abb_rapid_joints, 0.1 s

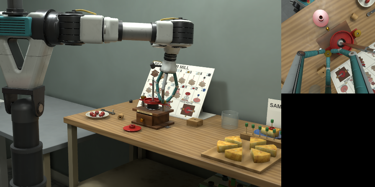R joints 86 74 -95 103 91 -74 29, 535 -439 135, 7 14 -99, 100 -1 7, 22, tips 0 -18 199, 15 8 200, -15 9 199. Torso joints 508. Base. Camera -1251 -803 566, 94 25 -21, 26 -96 1
MoveAbsJ [85.6,73.6,-94.6,103.3,91.3,-74.4,29.2], vmax, fine, tool0;
g_MoveTo 22.2;
Set_thumb [0.0,-17.9,199.1];
Set_index [15.3,8.0,199.6];
Set_middle [-14.8,8.9,199.2];
Set_torso [508.3];
Set_base [0.0,0.0,0.0];

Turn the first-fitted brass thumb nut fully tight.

MoveAbsJ [85.5,73.7,-94.4,103.4,91.5,-74.2,32.8], vmax, fine, tool0;
g_MoveTo 7.0;
Set_thumb [0.0,-12.9,198.2];
Set_index [5.8,7.1,196.6];
Set_middle [-9.3,0.3,196.7];
Set_base [-0.1,-0.1,0.0];
